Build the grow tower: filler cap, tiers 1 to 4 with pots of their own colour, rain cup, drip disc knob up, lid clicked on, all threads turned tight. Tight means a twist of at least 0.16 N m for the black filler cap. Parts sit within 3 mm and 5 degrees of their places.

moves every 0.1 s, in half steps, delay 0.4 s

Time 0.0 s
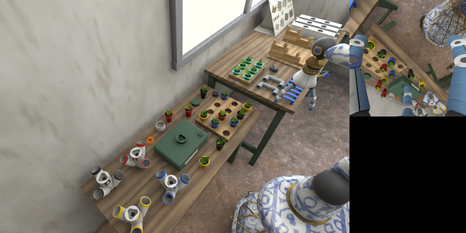C550 R633664411500600500461500408142t500418647i571541647m429541647e666598337

hold
R500490500506500497500
R500476498515500493500
R498460496527500491500
R498448496535500487500
R496450496536500485500
R498460498527500489500
R500476500517500494500
R500490500
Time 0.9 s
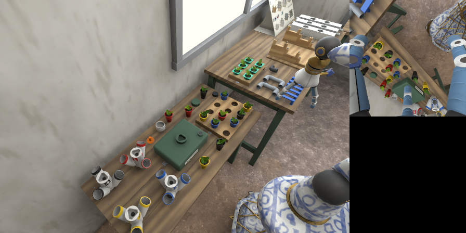C550 R633657411505599514462515409142t500418647i571541647m429541647e664594330

hold
hold
hold
R494496499
R472480499504502500500
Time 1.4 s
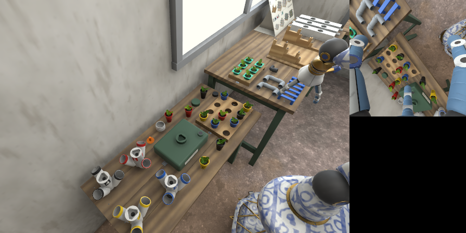C550 R633650411513594532464534413142t500418647i571541647m429541647e661591318

R432458495508504503500e460482494
R387438487512504505500e433474491
R338430472511502507500e409470489
R292436450509500511500e388472491
R252458422503498514500e370480491
R235494392495496514500e360490492
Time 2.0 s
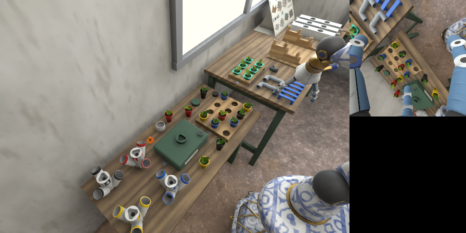C550 R623643410512593535461537415142t500418647i571541647m429541647e653587317

R234532360485492513500e358502496
R251566335475492512500e363516499
R284588320465492509500e371526502
R326596322461494504500e389532503
R373586337462496500500e411534505
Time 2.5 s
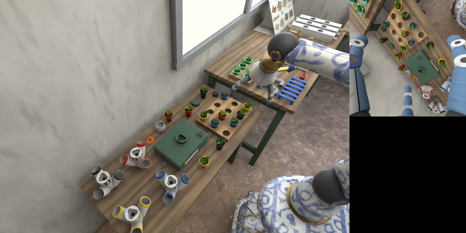C550 R568633394504592539458537417142t500418647i571541647m429541647e625583315

R414568367468498499500e435530506
R448544411476500500500
R476522453486500501500
hold
hold
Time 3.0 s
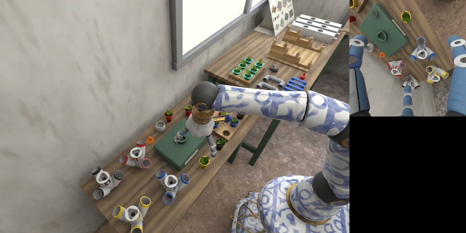C550 R515654349500599512462511408142t500418647i571541647m429541647e592590316

R500500502498500502500
hold
B502500498
B507498492
B515495482
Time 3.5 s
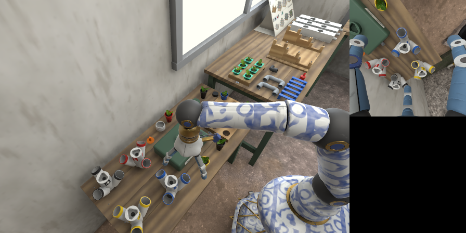C550 R508660336500600500462501408142t500418647i571541647m429541647e586593316

R500500502 B524492471
B531490463
B535488457
B539486453
B541485451
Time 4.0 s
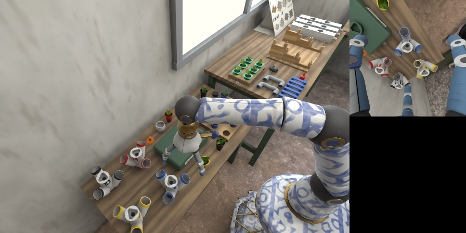C550 R506660341500600500459500409142t500418647i571541647m429541647e584593320

B541486451
B538487454
B533488459
B528490466
B522493474
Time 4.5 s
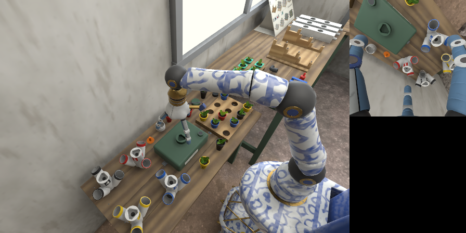C550 R499660377500600500445500417142t500418647i571541647m429541647e573593343

B514496484
hold
hold
hold
hold
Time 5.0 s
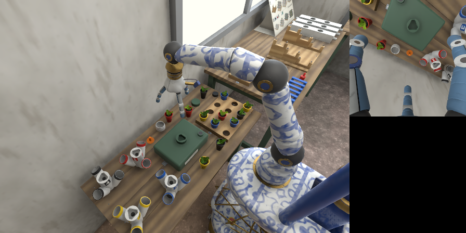C550 R498661409500600500434500425142t500418647i571541647m429541647e566593365

hold
hold
R514510517500504500500t500503500i497498500m503498500
R528522539500508500500t500509500i492496500m508496500
R546536563500512500500t500512500i490494500m510494500
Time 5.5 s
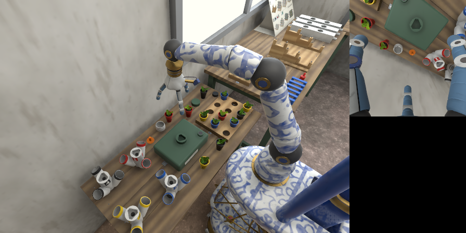C550 R498660411500600500433500426142t500418647i571541647m429541647e566593366

R559548578500516500500t500510500i491495500m509495500
R566554587500520500500t500507500i491495500m509495500
R568554589500520500500t500506500i491495500m509495500
R568554589502518500500t500505500i491495500m509495500
R570554591502518500500t500506500i491495500m509495500
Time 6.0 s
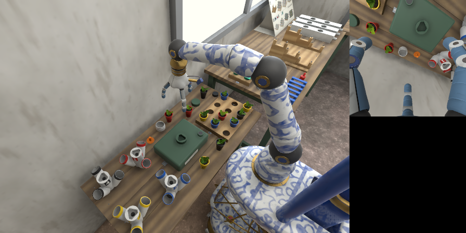C550 R504665419500600500429500430130t500427647i563537647m437537647e567593368

R570554591500520500500t500507500i491494500m509494500
R568554589500520500500t500508500i491494500m509494500
R570554589502520498500t500508500i490494500m510494500
R570554591502520498500t500508500i490494500m510494500
R568556591502518500500t500508500i489494500m511494500
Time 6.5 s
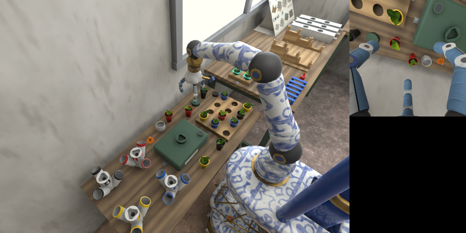C550 R522680443500600499418499443102t500438647i550529647m450529647e568596379

R568556589502518500500t500508500i495497500m505498500e502548562
R568554589502520500500t500511500i495497500m505497500
R566554591502520500500t500512499
R570554591502520500500t500503499i494497498m506496498
R566554589502518500500t500512496i482490493m519489493
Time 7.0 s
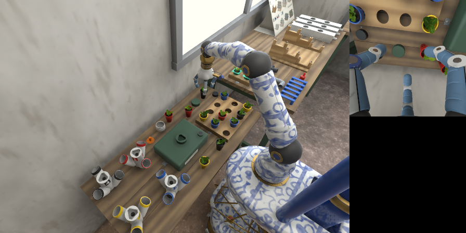C550 R541695467500600499409500460071t500450647i535520647m465520647e569606396

R562560584502518500500t500504500i499500500m501500500
R555564576502518500500t500510498i492495497m508496497
R534558547502514500500t500498502i509505503m491505503
R514548521502510500500i507504502m493504502
R501528506
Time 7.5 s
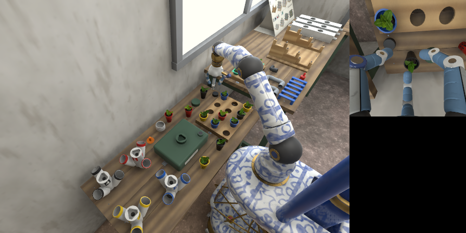C550 R560710491500600499403500477046t500464646i525514645m475514645e574625415

hold
R498498500502500500500
hold
hold
R496520500
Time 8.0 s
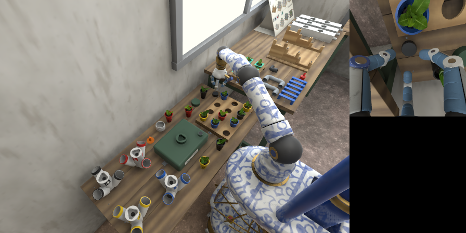C550 R569724502500600499401500488050t500466647i528516646m472516646e578642424

R494542499t500502500i498499500m502499500
R494554501t500506498i493496498m507496498
R496554500t500514496i483490494m517490494
R498548500t500500501i499500500m501500500
R498538500t500495502i505503502m495503502
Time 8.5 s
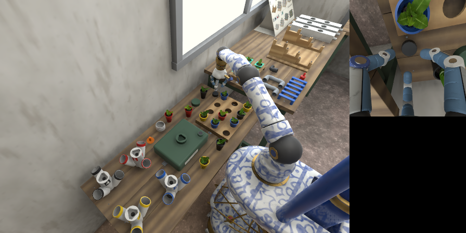C550 R568727502500600500401500488052t500466647i529517647m471517647e578644425

R500522500t500493502
hold
hold
Rt500503500i498499500m502499500
Rt500505500i496498500m504498500
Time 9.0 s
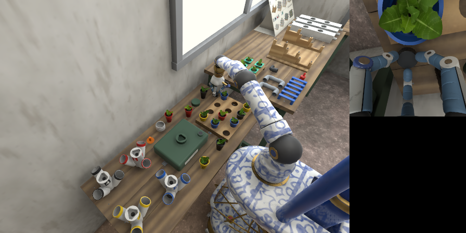C550 R567739502500600500401500488042t500470647i525514646m476514646e577650426

Rt500505500
Rt500505500i496498500m504498500
Rt500501500i501500500m504497500
Rt500508497i490494496m510494496
Rt500517492i479487489m520488489
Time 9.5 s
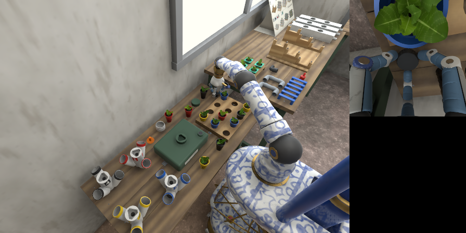C550 R567739503500600500401500488040t500472647i524514646m476514646e577650426

Rt500524488i470483482m528484482
Ri472484483m527484483
Rm526484484
Ri472483483
Rm526485484
hold
R500496500
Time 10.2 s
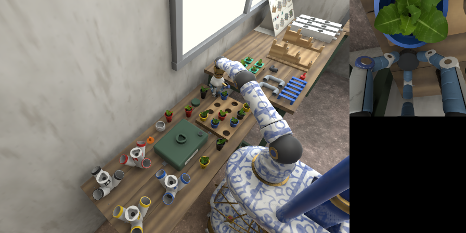C550 R567739503500600500401500488034t500475646i522514646m479512645e577650426

R500478500
R498454498500498500500
R497436494500490500500
R493426489500478500500
R488414479500462500500i473482483
R481404466500450500500e489422465
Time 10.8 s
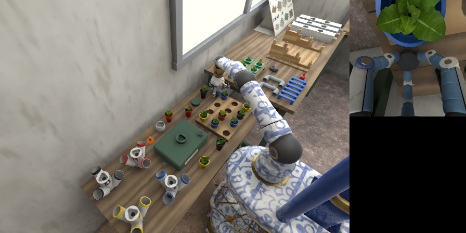C550 R567738503500600500401500488034t500475646i522514646m479512645e577649426

R473414445498444500500
R467432426498444500500
R462452412498444500500
R461466402498442498500
R462480398498442498500
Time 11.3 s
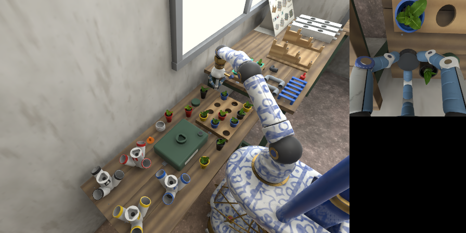C550 R564714497500600501410500457034t500475646i522513646m479512645e576627417

R462486396498444500500
R462490396498444500500
R462494396498444500500
R462496398498444500500
R462496398498444500500
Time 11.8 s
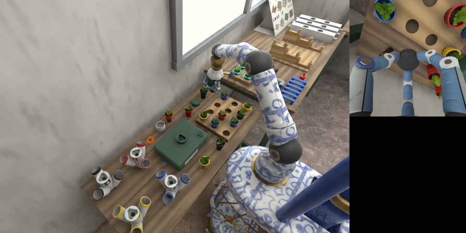C550 R554704474500600501440501420034t500475646i522513646m479512645e575609402

R462494396498444500500
R462494396498444500500t500522490i473481483m526486485
R464496398498444500500
R462496398498444500500
R464496398498444500500
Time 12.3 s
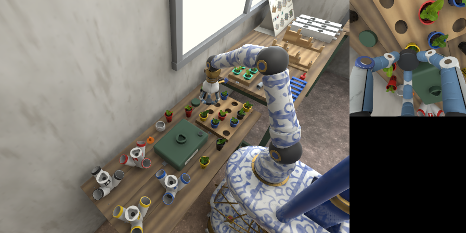C550 R544703446500600501489501401034t500475646i522513646m479512645e578596386

R467502406498448500500
R474512433498460500500
R486518462498474500500
R494514483498486500500
hold
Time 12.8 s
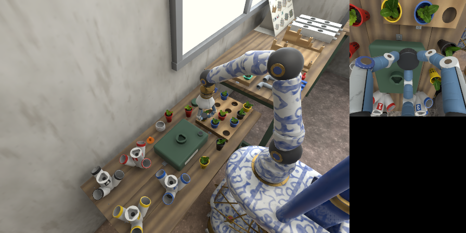C550 R533701418500600501541501409034t500475646i523513646m481513645e580590373

hold
Ri473481483m523486486
R502502500
R502520500
R504540500
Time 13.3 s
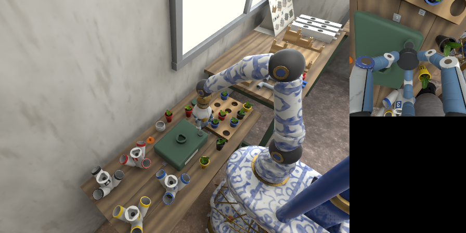C550 R529704408500600500561500421034t500475646i523513646m481513645e579589371

R504550498e474512516
R504550498502500502500
R502542498
R500532500
R500522500
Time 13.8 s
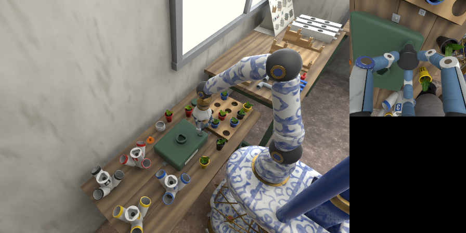C550 R530709408500600500560499420034t500475646i523513646m481512645e577591373

R500516500
hold
R500502500t501523489m522486487
hold
R500502500
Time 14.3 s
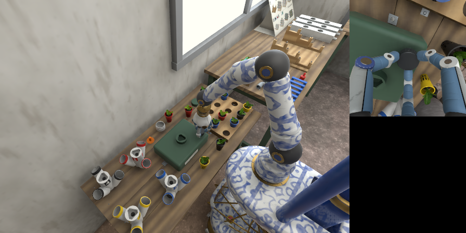C550 R530719408500600500560500420034t500475646i523513646m481512645e572594377

R500502500500508500500
R500502500500544500500
R500500500500584500500t501523489m521486488
R500498500500602500500
R500500500500608500500
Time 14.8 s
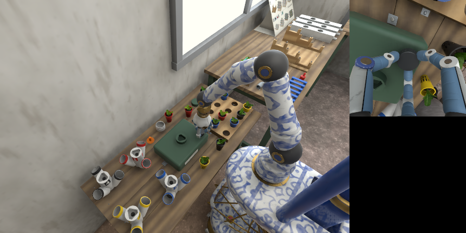C550 R530720408499600500559501419034t500475646i523513646m481512645e572594377

R500502500500606500500
R502502500500606500500t501523489i472480482
R502502500500606500500
R500502500498606500500
R502500498498606500500
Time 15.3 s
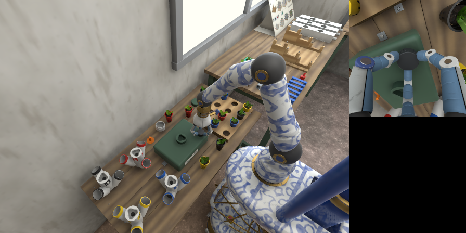C550 R530720408499600500482500402034t500475646i523513646m481512645e569594374

R502502498500608500500
R500502498500606500500
R500502496500606500500
R500502496500606500500
R500502496500606500500
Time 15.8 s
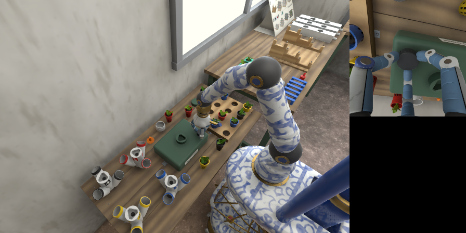C550 R530721408500600500408500462034t500475646i522513646m480512645e564595370

R500502498500606502500
R498502496500606502500
R498502496500608500500
R498502498500606500500t501523488i473480481m522487488
R498502498500606500500
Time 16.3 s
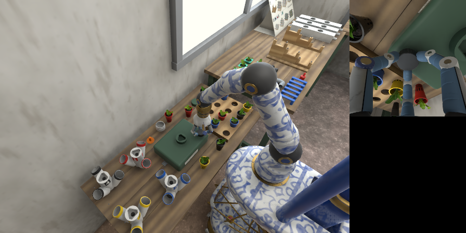C550 R530721408500600500418500557034t500475646i522513646m480512646e560596365

R498502498500606500500
R498502498500606502500t501523489i475480483
R498502498500606502500
R496502500500606500500
R496502500500606500500
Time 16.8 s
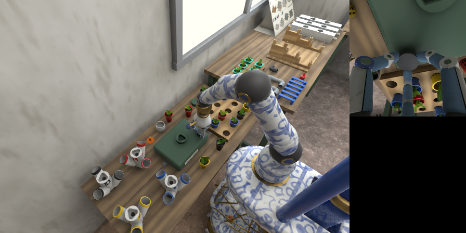C550 R531721408500600500514500599034t500475646i522513646m479512646e553598358

R498502500500606500500t501523489i474479482m521486488
R498502500500606500500
R498502500502606500500
R498502500502606500500
R498502502500606500500
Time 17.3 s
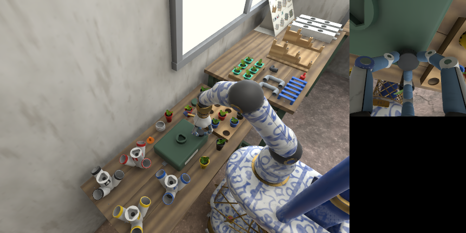C550 R530721408500600500586500551034t500475646i522513646m479512646e548601352

R500502502500606500500
R500502502500606500500
R500502500500606500500
R500502500500608500500
R502502500500600500500
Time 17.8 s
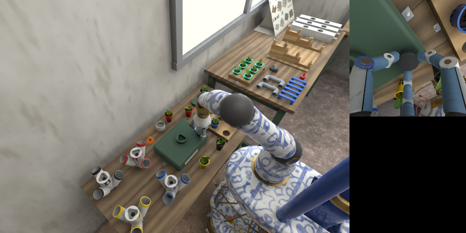C550 R530721408500600500589500455034t500475646i522513646m479512646e541607345

R502502500500562500500
Rt501523489m521488489
R502502500500504500500
hold
Rt501518492i480485488m516490492
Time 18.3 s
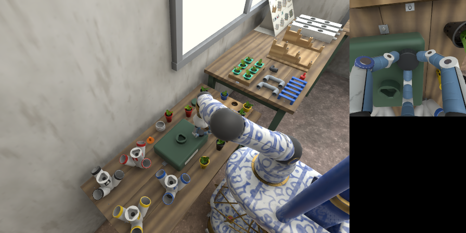C550 R530721408499600500517500401034t500475646i522513646m479512646e535615339

R502502500500496498500t500506498i493494497m506496498
R502502500500494498500t500499500i501500500m499500500
R502502500500490500500t500499500i501500500m499501500
R502502500500480500500t500499500i501500500m499501500
R502502500500446500500t500498500i502501500m499501500
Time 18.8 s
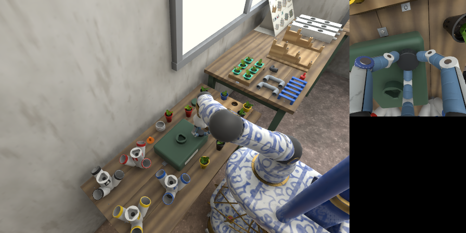C550 R530721408499600500512501401034t500474646i522513646m479512646e534616338

R500500500498412500500t500496500i503502500m497502500
R500500502500396500500e522474522
R500500500500394500500i502501500m497502500
R500500498500394500500t500499500i502500500m497502500
R500498500500394500500
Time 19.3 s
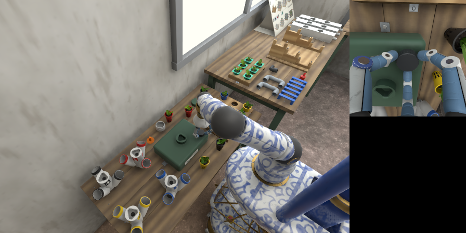C550 R530722408500600500550500413042t500470646i525515646m476514646e537612341

R500498500500392500500t500499500i501500500
R500498500500392500500
R500500502500394500500
R500500500500394500500
R500500500500392500500
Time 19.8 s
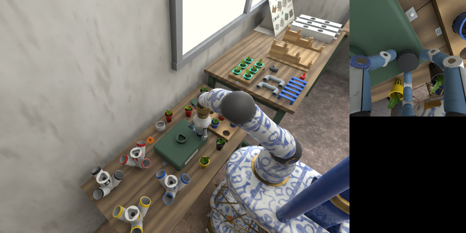C550 R530722408500600500599500485048t500468646i528516646m472516646e542606346

R500500500500394500500e520486522
R500500500500394500500
R500498500500394500500
R502498500500394500500
R500500500500394498500
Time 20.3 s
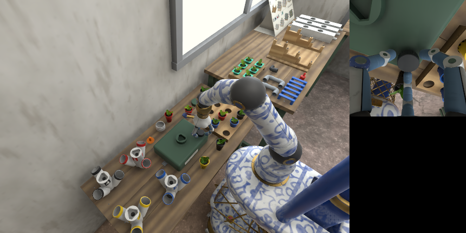C550 R530722408500600500565500576049t500467646i528516646m472516646e550600355

R500500500500394498500
R500500500500394500500
R500500500498394500500
R500498500498394500500
R500500500500394500500
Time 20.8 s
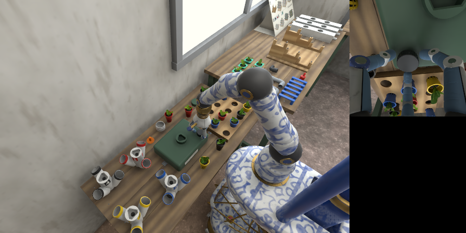C550 R530722408500600501471499596049t500467646i528516646m472516646e556597361

R500500500500394500500e515496515
R500500500500394500500
R500500500500394500500
R500498500500394500500
R500498500500394500500
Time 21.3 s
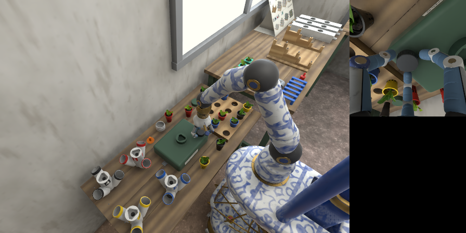C550 R530722408500600500404500527049t500467646i528516646m472516646e562595368

R500500500500394500500
R500500500500394500500
R500500500500394500500
R500500500500394500500
R500500500500392500500e511502515
